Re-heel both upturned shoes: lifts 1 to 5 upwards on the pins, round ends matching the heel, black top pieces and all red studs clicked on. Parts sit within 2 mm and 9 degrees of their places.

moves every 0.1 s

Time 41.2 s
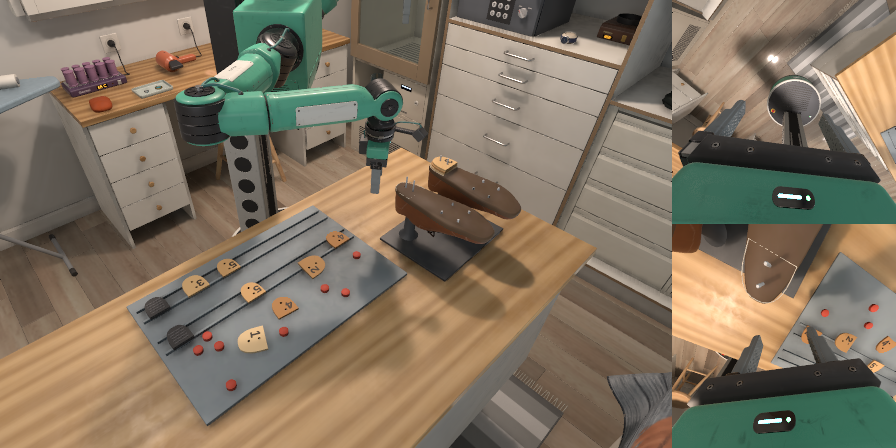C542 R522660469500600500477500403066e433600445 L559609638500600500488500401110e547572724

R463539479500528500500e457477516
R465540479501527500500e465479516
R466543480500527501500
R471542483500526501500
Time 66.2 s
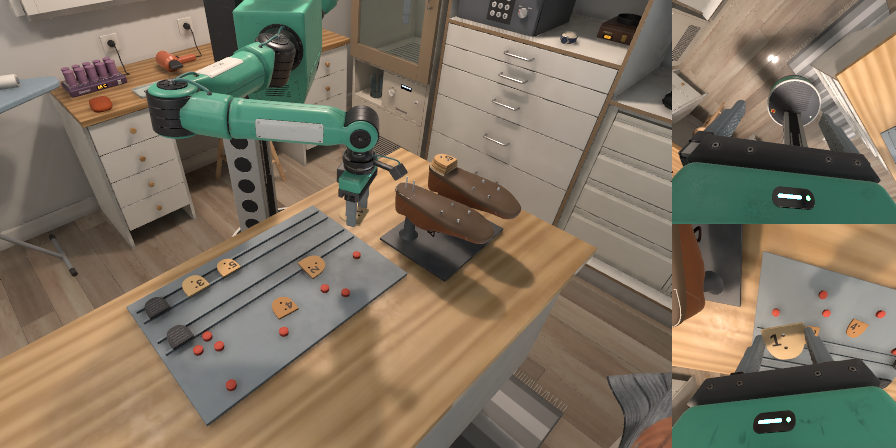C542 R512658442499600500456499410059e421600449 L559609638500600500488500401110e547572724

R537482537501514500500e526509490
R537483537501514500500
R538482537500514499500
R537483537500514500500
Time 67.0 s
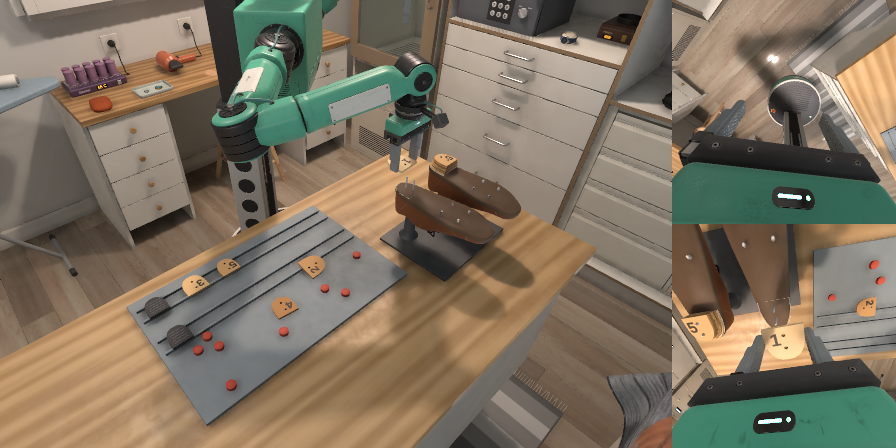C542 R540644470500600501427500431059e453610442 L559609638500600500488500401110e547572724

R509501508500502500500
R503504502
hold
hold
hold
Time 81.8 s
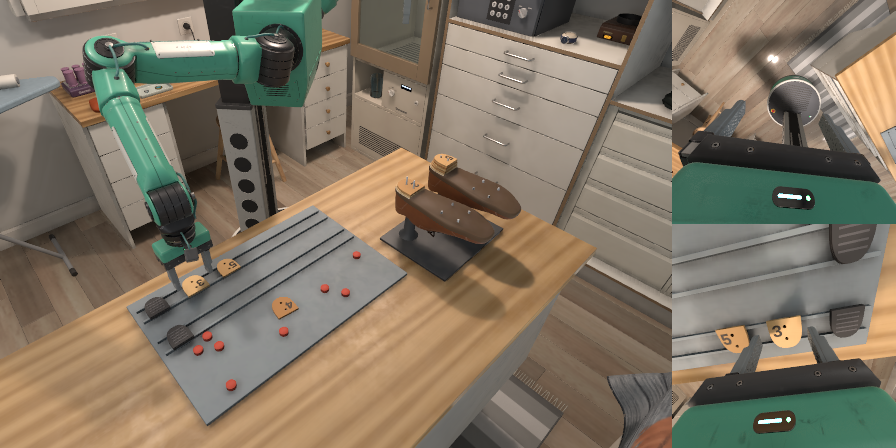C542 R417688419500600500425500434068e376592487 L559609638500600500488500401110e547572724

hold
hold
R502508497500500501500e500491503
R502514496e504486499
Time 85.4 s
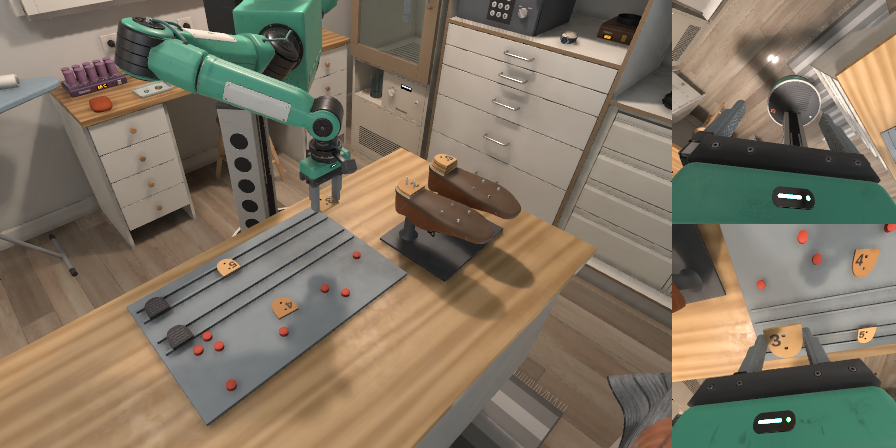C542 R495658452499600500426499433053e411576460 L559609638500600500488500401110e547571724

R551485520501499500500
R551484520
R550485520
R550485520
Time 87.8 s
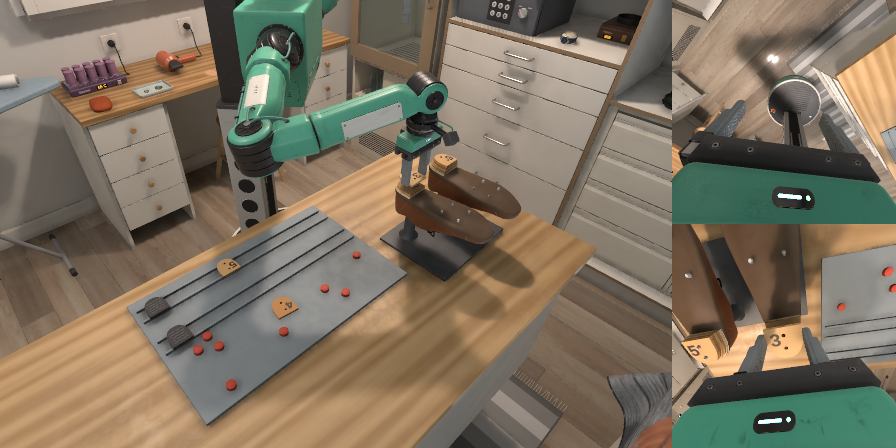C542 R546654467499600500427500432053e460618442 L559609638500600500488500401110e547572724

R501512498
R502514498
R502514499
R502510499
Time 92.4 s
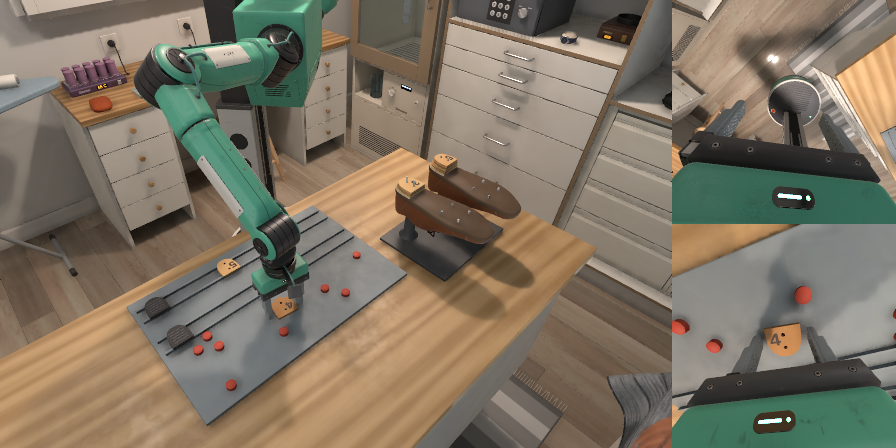C542 R469696404499600500417499444066e420586453 L559609638500600500488500401110e547572724

R501502499
R501503499500500500474
hold
hold
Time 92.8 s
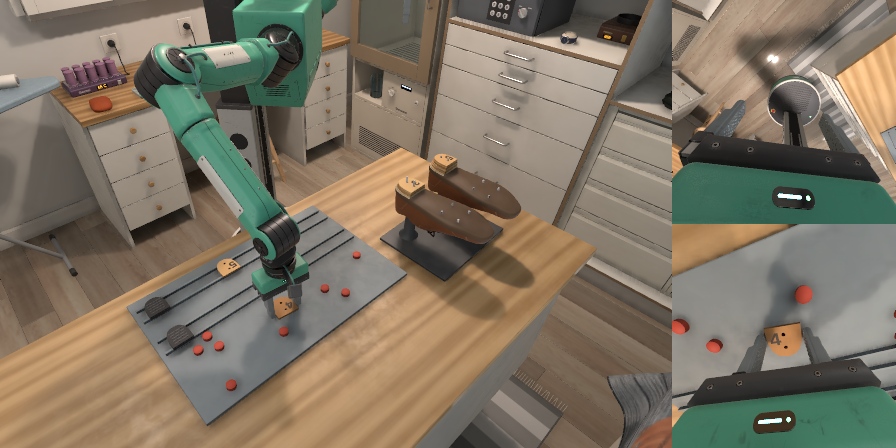C542 R469696404499600500417499444050e420586453 L559609638500600500488500401110e547572724

hold
hold
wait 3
R501493499
R504483501e484486511
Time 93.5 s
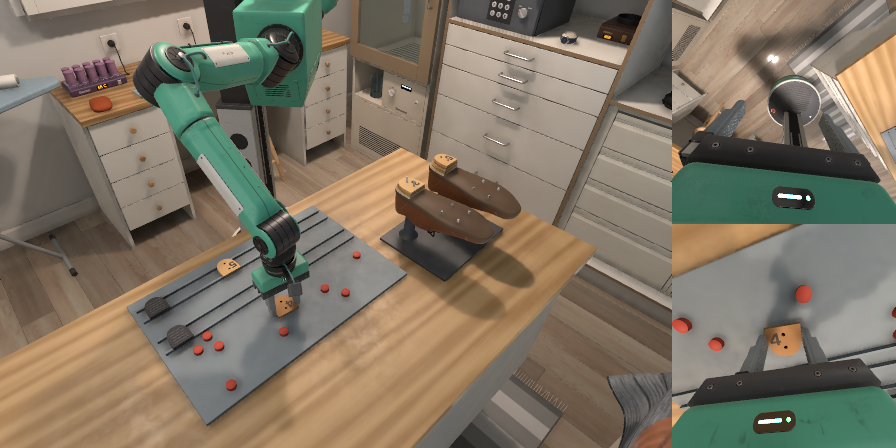C542 R469694404499600500417499444050e420585453 L559609638500600500488500401110e547572724

R513474510500499500500e483482513
R524471521500498500500e486480513
R532470529500498501500e490480512
R536473533501498501500
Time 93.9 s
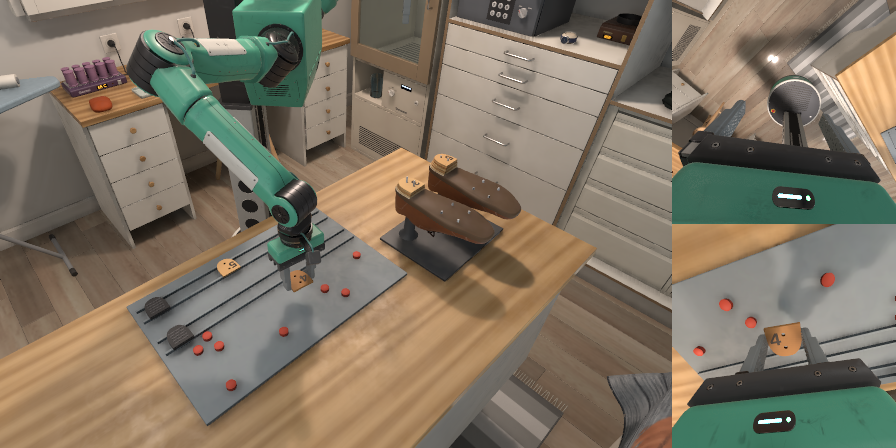C542 R480682414499600499419499442050e417580456 L559609639500600500488500401110e547572724

R537476534501497500500
R537478534
R538478534501498500500
R539478534501497500500
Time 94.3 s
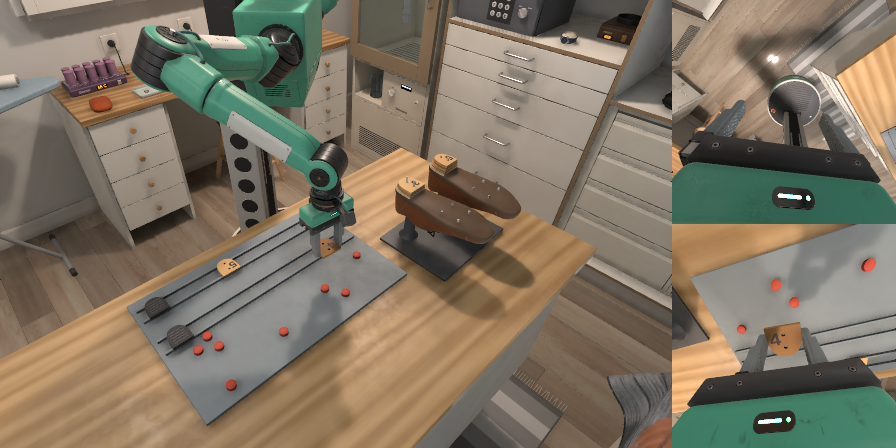C542 R495671429499600500421499439050e419578455 L559609638500600500488500401110e547572724

R538478534e502500499
R539478535500498500500
R539478535500497500500
R539478535501497500500
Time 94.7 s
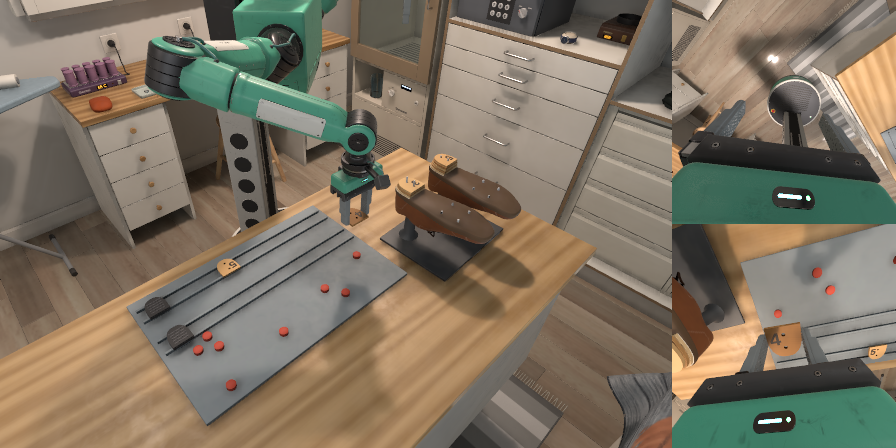C542 R511661444499600500423499436050e425581452 L559609638500600500488500401110e547572724

R538478534501498500500
R538478535500498500500
R539478535500497499500
R539478535501497499500
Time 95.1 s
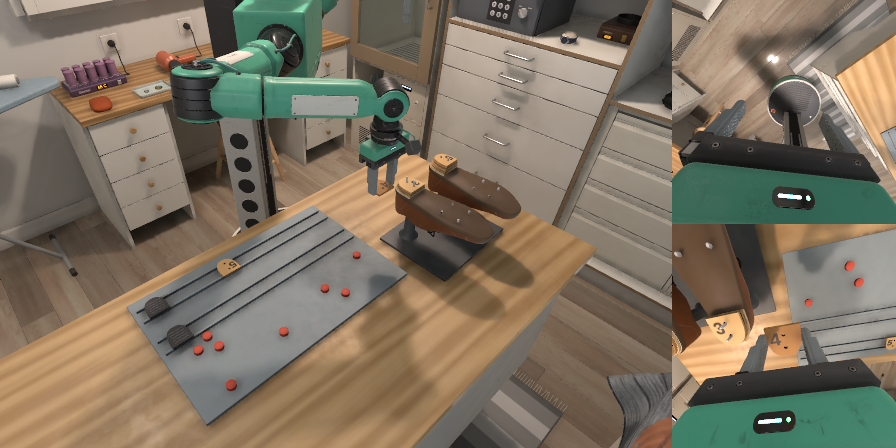C542 R527651459499600500426499433050e435591446 L559609638500600500488500401110e547572724

R537479533501498500500
R534482530501498500500
R527487523
R519493515500499500500e531531499
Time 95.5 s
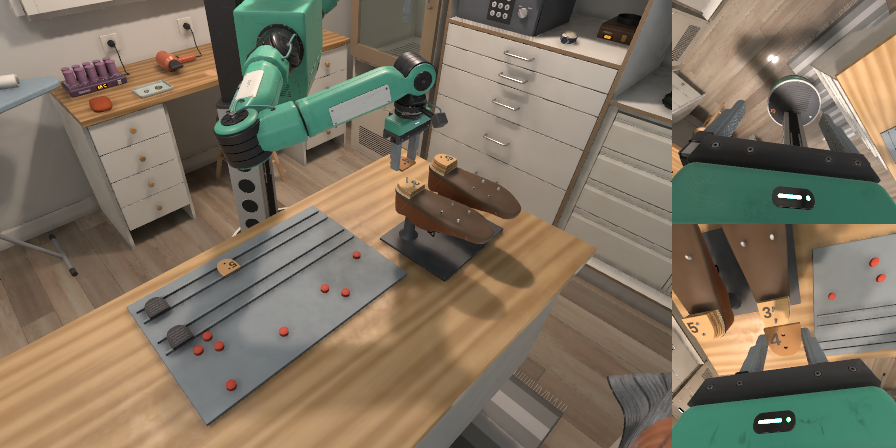C542 R540643470500600501427500432050e454613442 L559609638500600500488500401110e547572724

R510499507
R503504502
hold
R501504498
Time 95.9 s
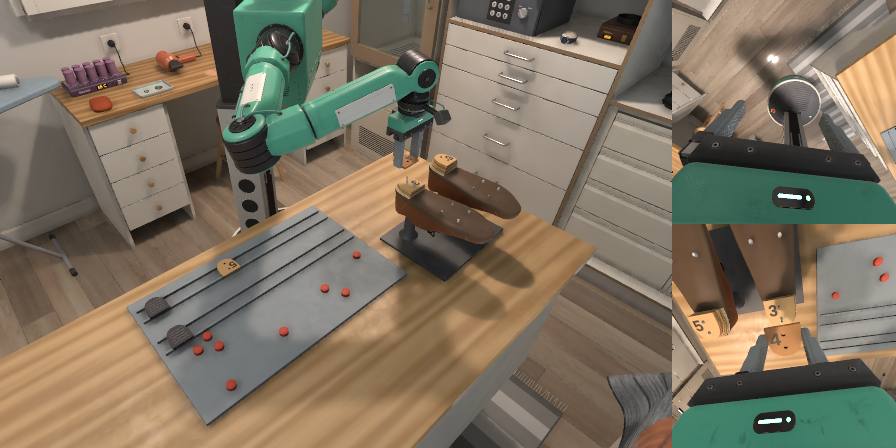C542 R541644472499600500427500431050e458616442 L559609638500600500488500401110e547571724

hold
hold
R507508494
R511514490
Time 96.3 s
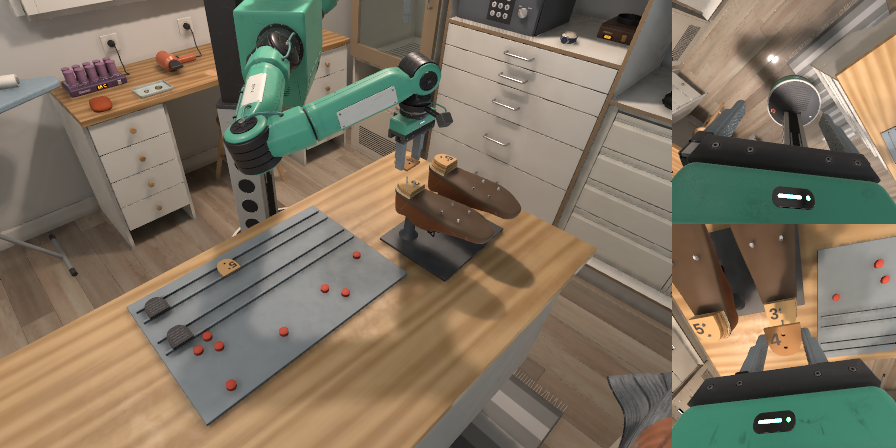C542 R542645470499600500427500431050e459617442 L559609638500600500488500401110e547571724

R512518489
R510518491
R507516494
R504513496
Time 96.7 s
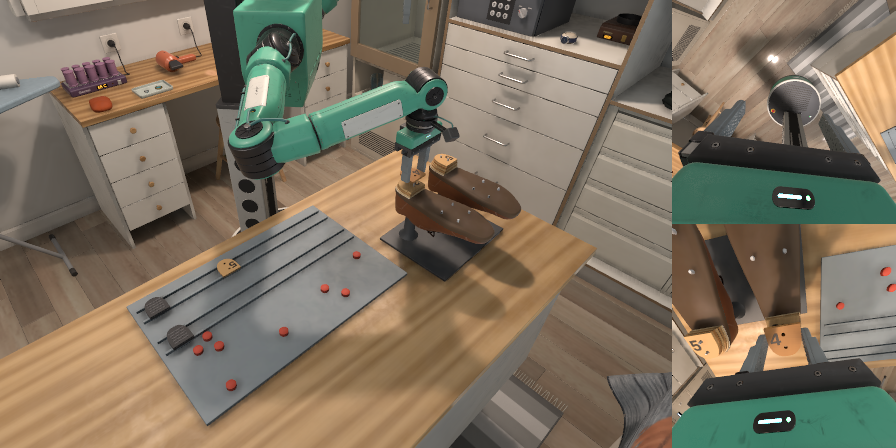C542 R546652467499600500427500431050e460620442 L559609638500600500488500401110e547571724

R502511498
R501510498
R501512499
R501514498
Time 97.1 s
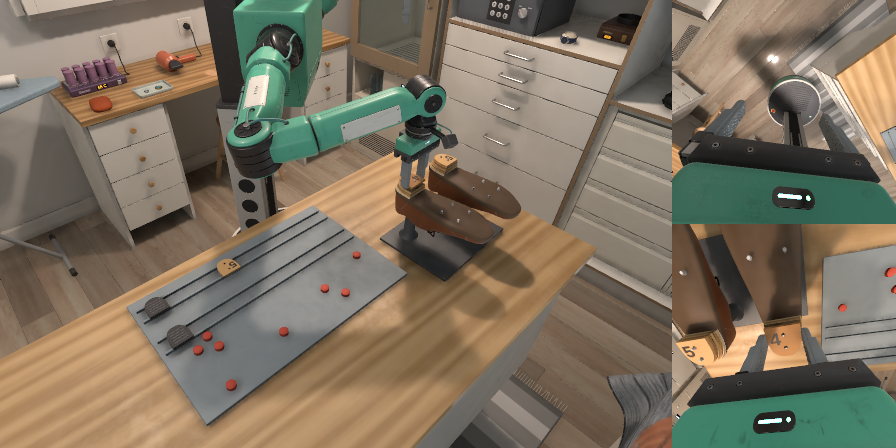C542 R545656467499600500427500431050e459619442 L559609638500600500488500401110e547571724

R502511499
hold
hold
R501502498
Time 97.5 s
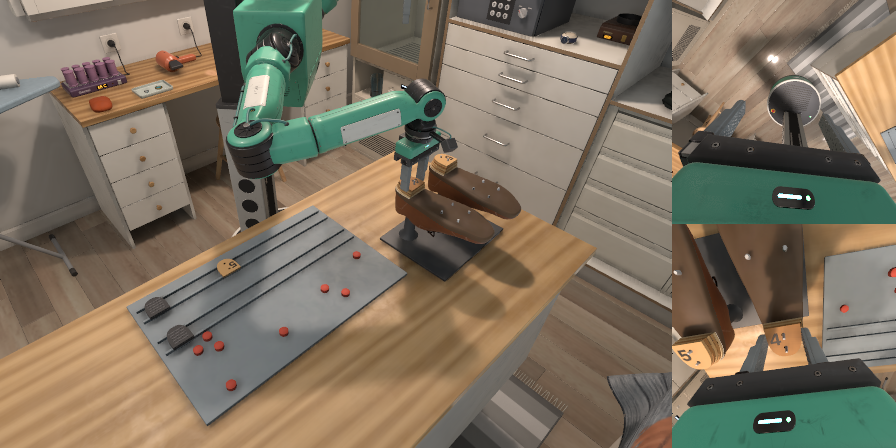C542 R546657467499600500427500431050e459619442 L559609638500600500488500401110e547571724

R501502498500500500510
hold
hold
hold
R501500499
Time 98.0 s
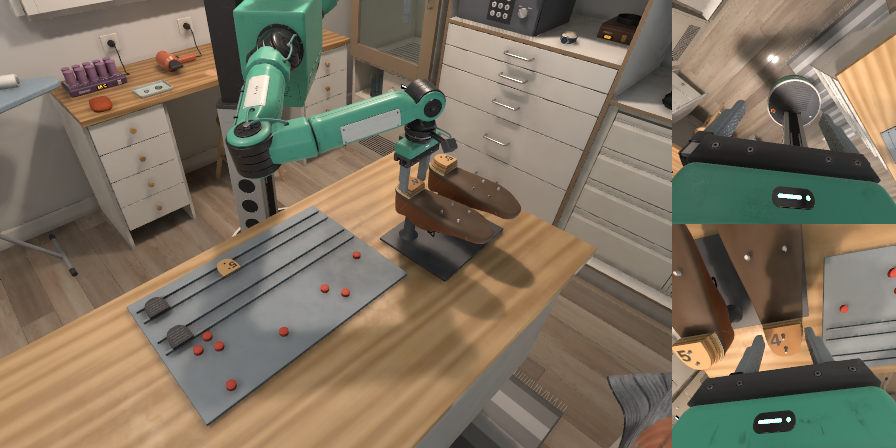C542 R545658467499600500427500431060e459619442 L559609638500600500488500401110e547571724

R501493499
R497486498
R483483493500501500503
R468485488
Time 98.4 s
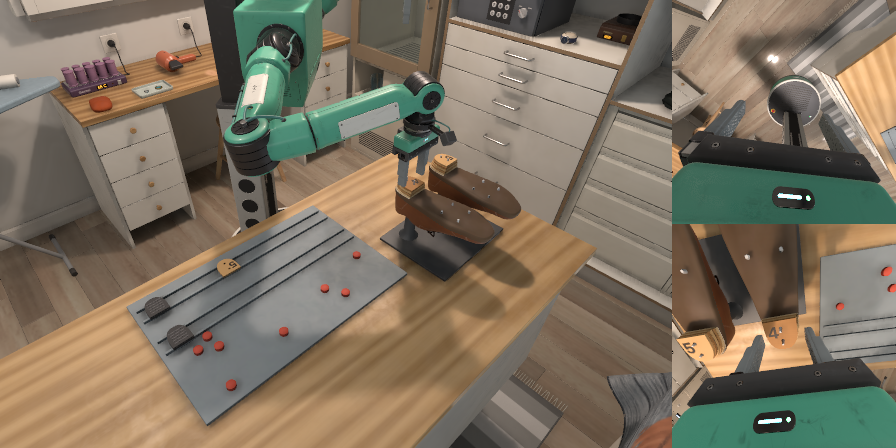C542 R543652466499600500427500432063e456616442 L559609638500600500488500401110e547571724

R455492484
R450501483e438422518
R449508482e440432525
R451512483
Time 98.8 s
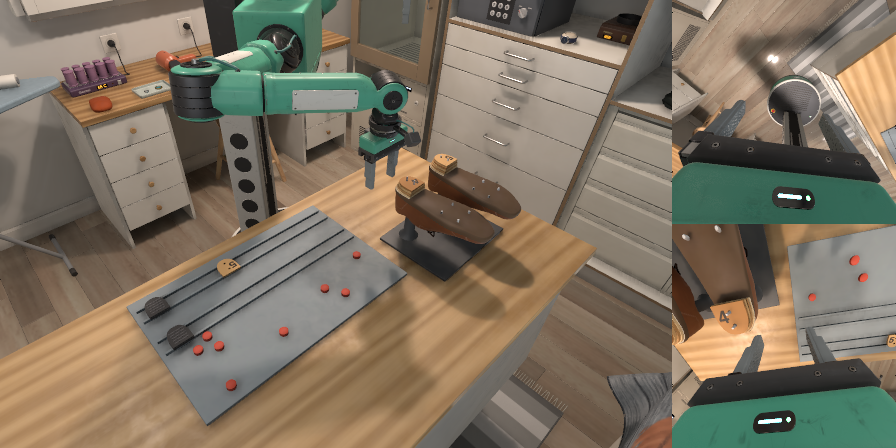C542 R522651460500600500427499432063e433588448 L559609639500600500488500401110e547572724

R451515482
R451517482
R451517482
R451518483500501501500
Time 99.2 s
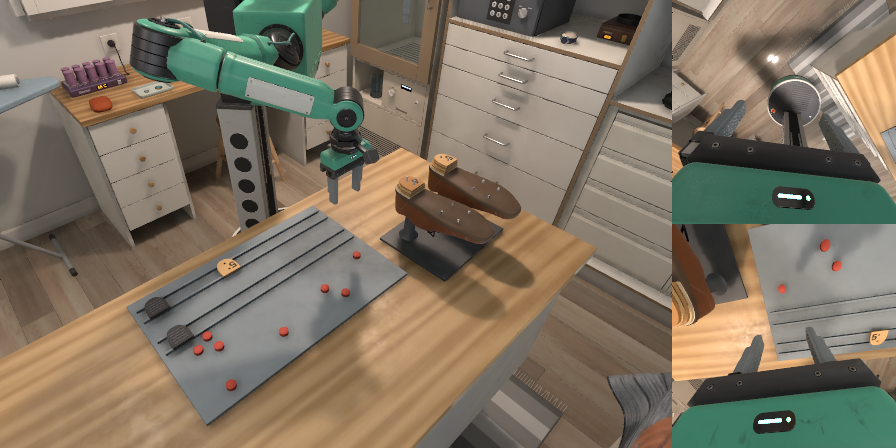C542 R501657454500600500427500432063e416573459 L559609638500600500488500401110e547572724

R451519483
R452520483e463485531
R452520483e464489531
R451520482
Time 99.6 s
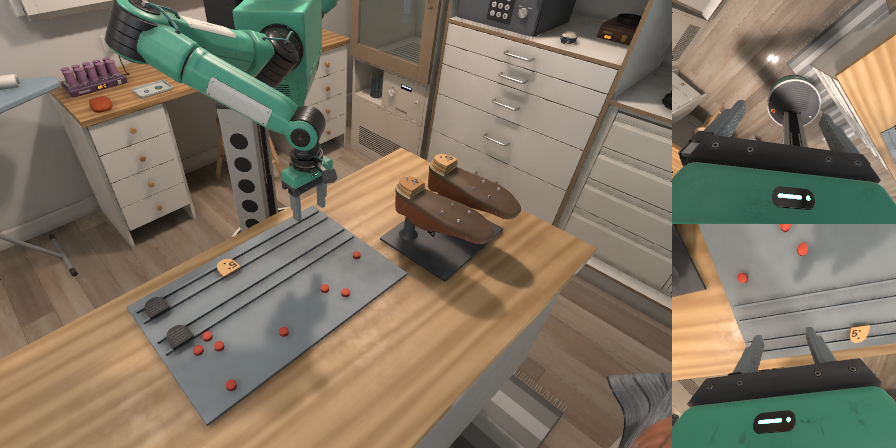C542 R480664448499600500426500433063e404569469 L559609638500600500488500401110e547572724

R451519482500501500500
R451519483
R452519483e472496529
R452519483e474499527
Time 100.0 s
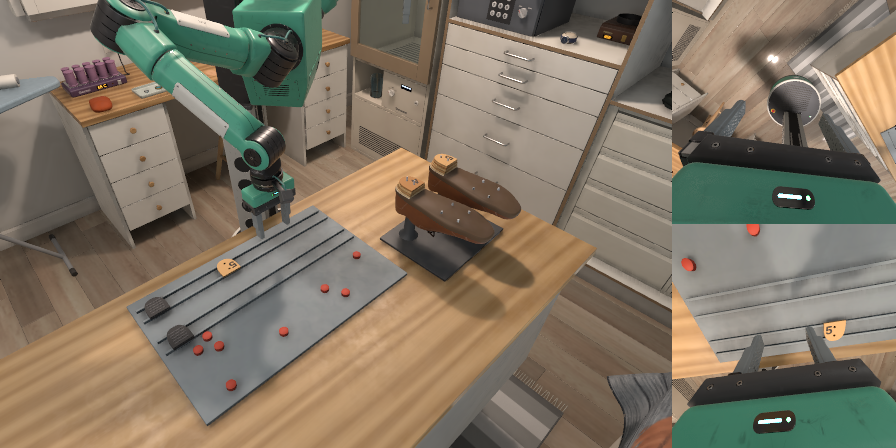C542 R459672441500600500426500433063e395568478 L559609638500600500488500401110e547572724

R452521483e476501526
R453523483500501501500e478502523
R457525484e481505519
R463527487e484506515
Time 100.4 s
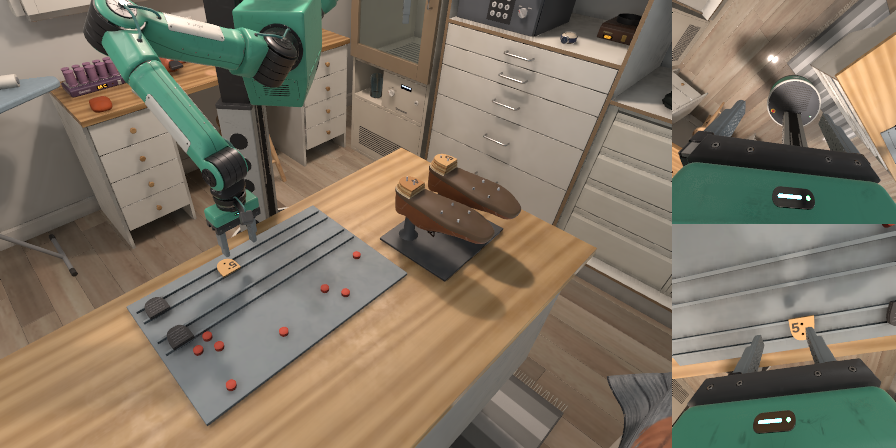C542 R440680435499600500425500434063e388571483 L559609638500600500488500401110e547572724

R477526492
R491521495
R499513497
hold
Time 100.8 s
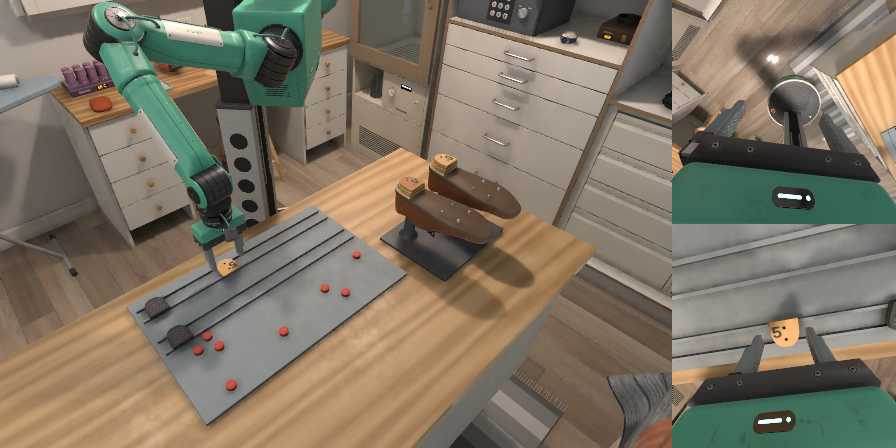C542 R433688433499600500425500434063e387575481 L559609638500600500488500401110e547572724

hold
hold
hold
hold
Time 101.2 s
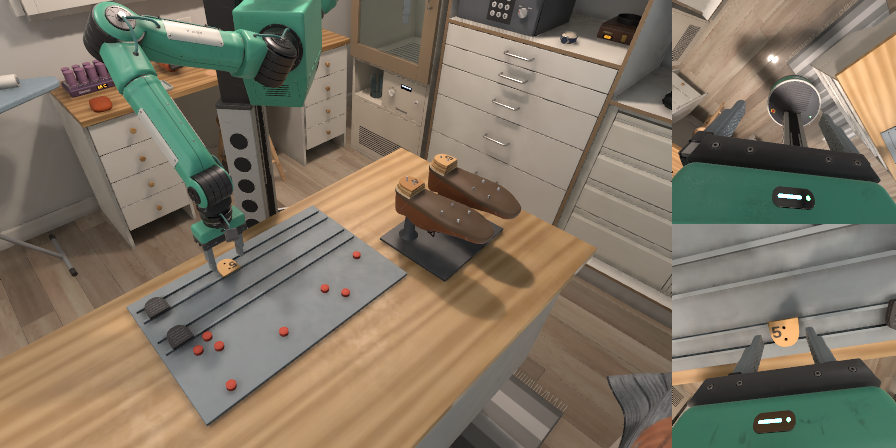C542 R433688434499600500425499434063e387574481 L559609638500600500488500401110e547572724

R501508498
R500514498
R500517499
R500514499
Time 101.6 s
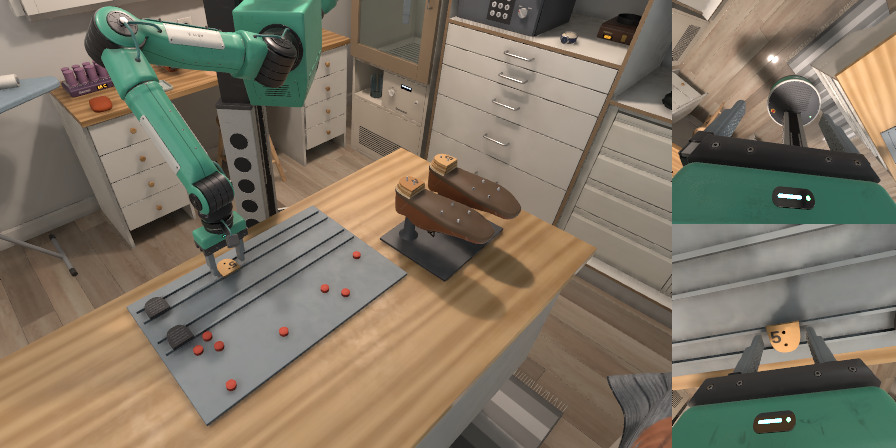C542 R433693434499600500425499434063e388576479 L559609638500600500488500401110e547572724

R500509499
hold
R501502498
R501502498500500500474
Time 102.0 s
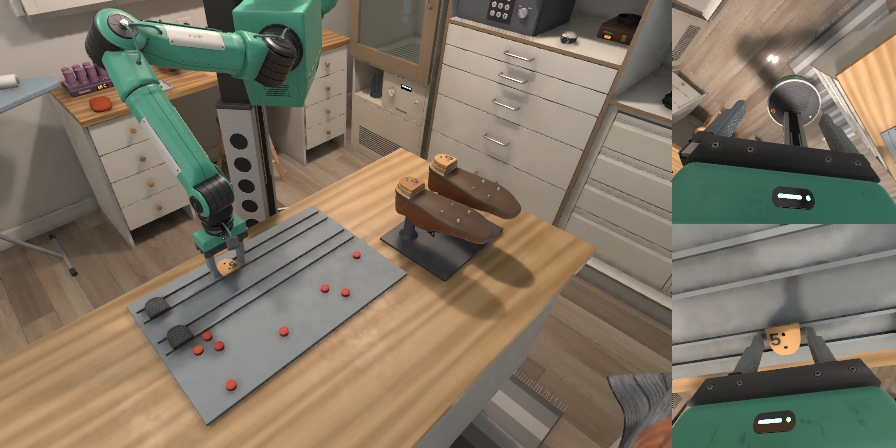C542 R433694434499600500425499434063e388577479 L559609638500600500488500401110e547572724

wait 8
R500502499
hold
hold
hold
